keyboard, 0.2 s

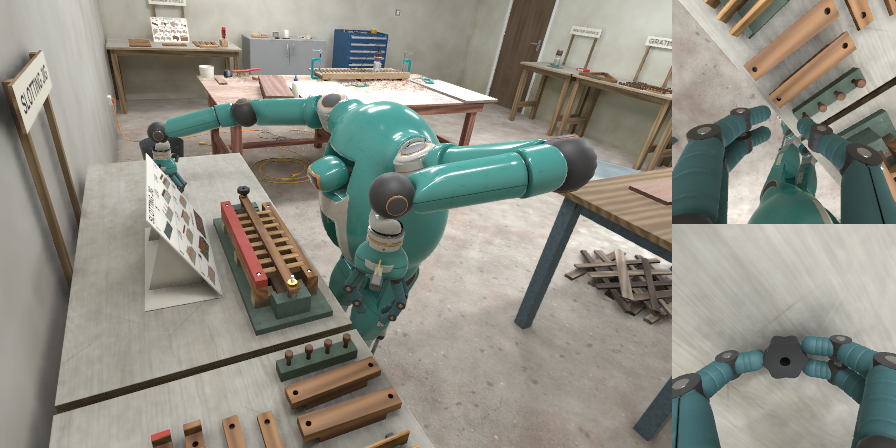R -563 711 1342, 1 100 0, 98 -1 -19, 32, tips 0 -25 129, 12 23 130, -12 24 130. L 109 508 564, 0 100 0, -96 0 27, 25, tips 0 22 146, 12 -21 147, -12 -21 146. Base. Camera 721, 4 51 86, 100 -8 0

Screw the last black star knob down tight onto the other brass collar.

R> d12 r14 s8 q1 x15 L> x1
